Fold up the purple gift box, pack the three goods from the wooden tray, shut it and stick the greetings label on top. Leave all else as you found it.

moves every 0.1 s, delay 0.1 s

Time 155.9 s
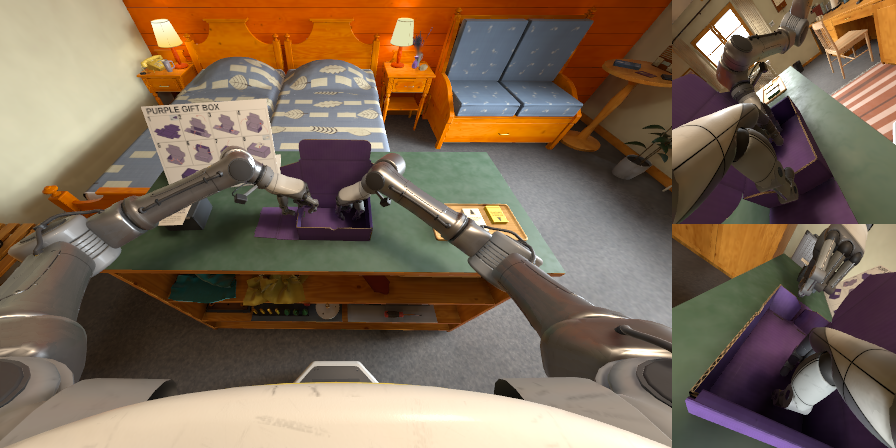C553 R509654373503600500401503510013t515530634i516571635m507547580r489543571e588611305 L468636363515599501401515495023t515476622i517421624m506453580r489456572e377590298 E500552

L451514511495499501500
Ri497521502 L452519511493500501500
L453525511491501500500
L455527511490501499500
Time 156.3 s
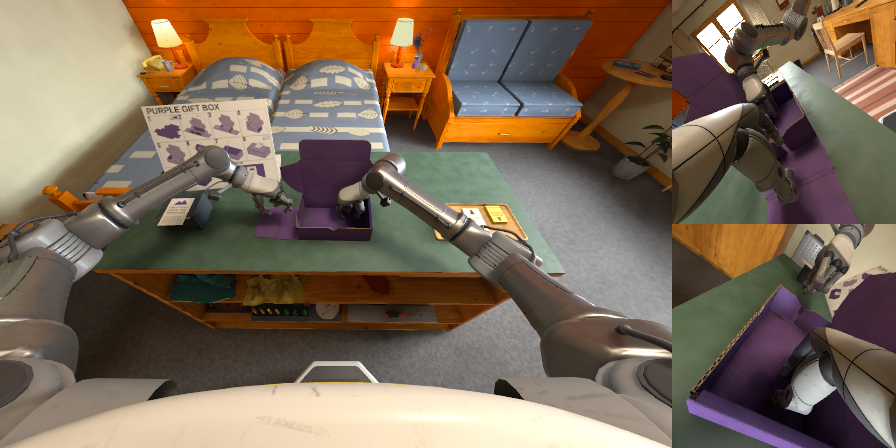C553 R509654373503600500401503510013t515530634i516571636m507547580r489543571e588611305 L448641367515599494401515494024t515477622i517421624m506453580r489456572e372588294 E500552

L459527511490501499500
L464524509491501499500
L478515505
Ri496522501 L492507501
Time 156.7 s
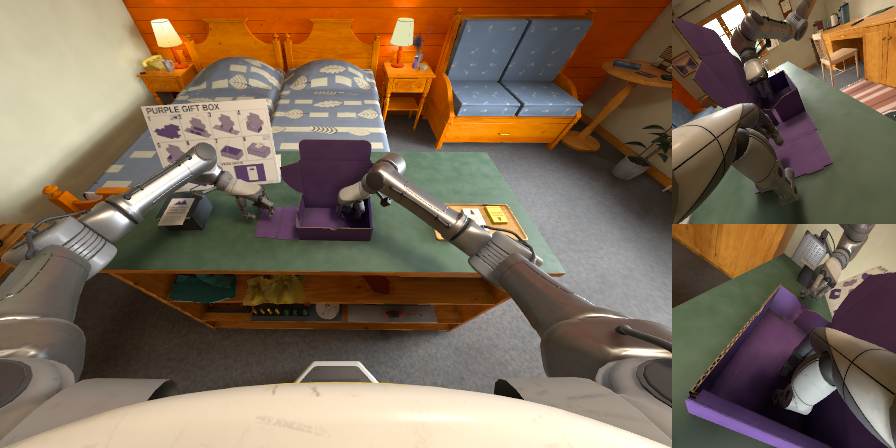C553 R509654373503600500401503510013t515530634i516571636m507547580r489543571e588611305 L433651370518597481402517493024t515477622i517421624m506453580r489456572e376590297 E500552

hold
hold
L501511500e514501513
L504519500
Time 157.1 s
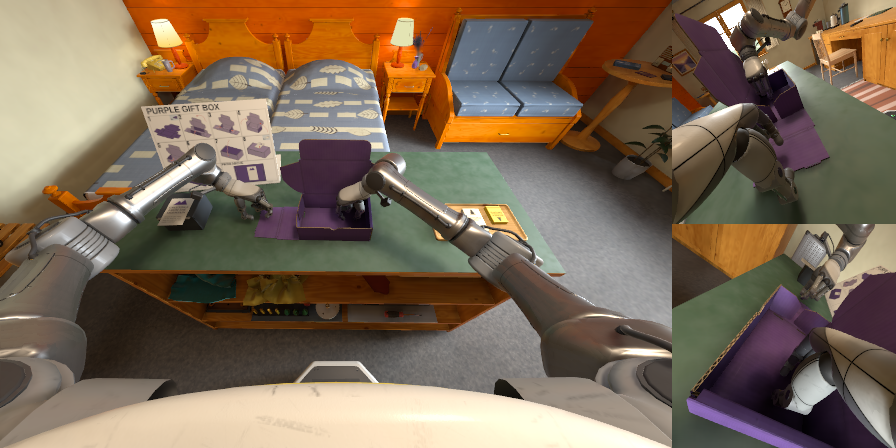C553 R509654373503600500401503510013t515530634i516571636m507547580r489543571e588611305 L432652370517597481402516493024t515477622i517421624m506453580r489456572e376590297 E500552

L506518500
L506510500
L506504499500500500500
L507503499
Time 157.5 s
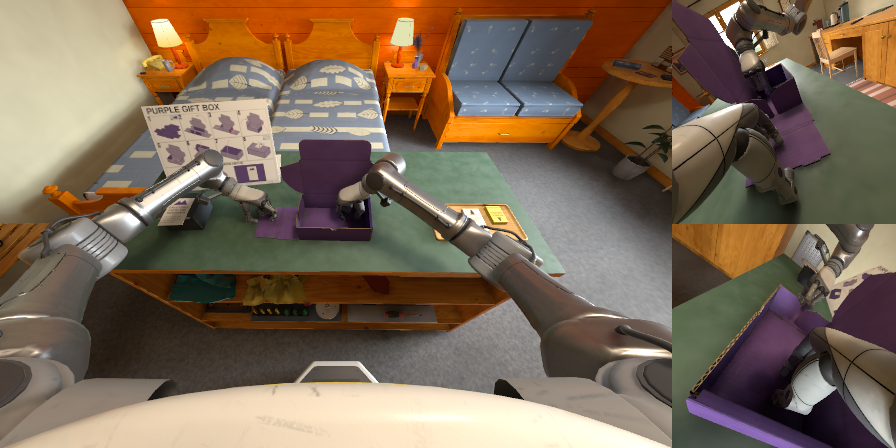C553 R509654373503600500401503510013t515530634i516571635m507547580r489543571e588611305 L435657371517597481401516493024t515477622i517421624m506453580r489456572e379592298 E500552

Ri497522501 L505503499
hold
L502503500
L502502500t501495500
L502501500
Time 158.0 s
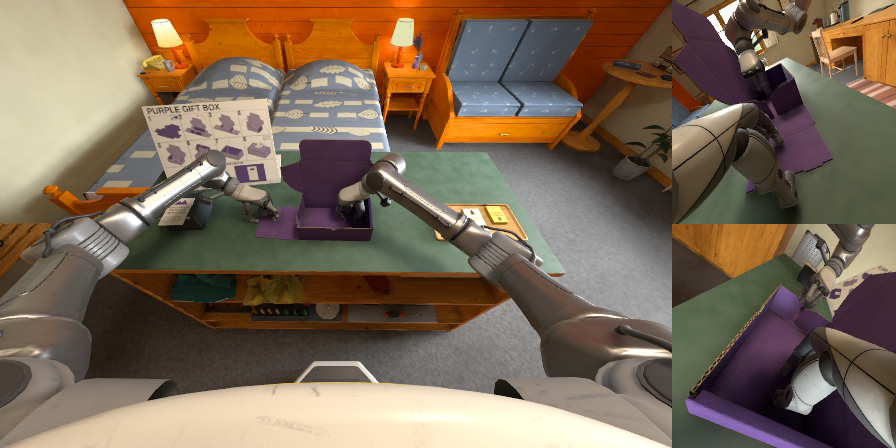C553 R509654373503600500401503510013t515530634i516571635m507547580r489543571e588611305 L436657371516597481401515493028t515481622i517421624m506453580r489456572e379593299 E500552

Ri497523502 L501499500t501493500
L501498500
L501496499t502492500
L502495499t502491499
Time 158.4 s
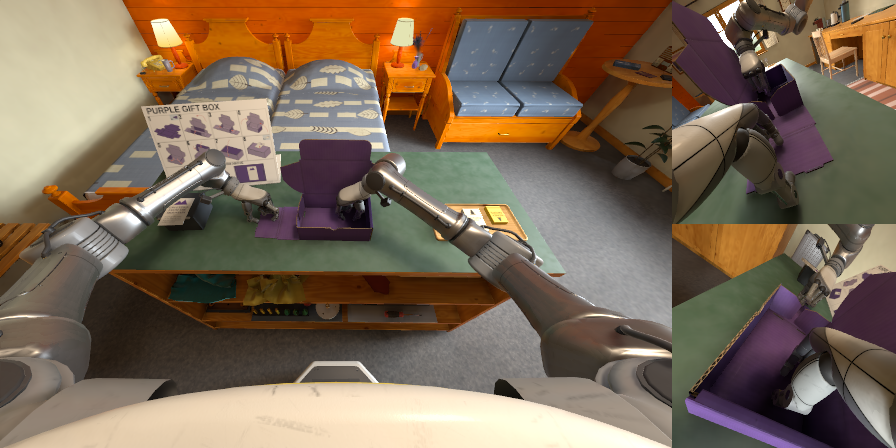C553 R509654373503600500401503510013t515530634i517571635m507547580r489543571e588611305 L436656370516597480401515493028t514481623i517421624m506453580r489456572e379592298 E500552

Ri496523502 L502495500t502490499
L502495500500500498500t502490498
L502494500500500495500t502489498
L501493499500501493500
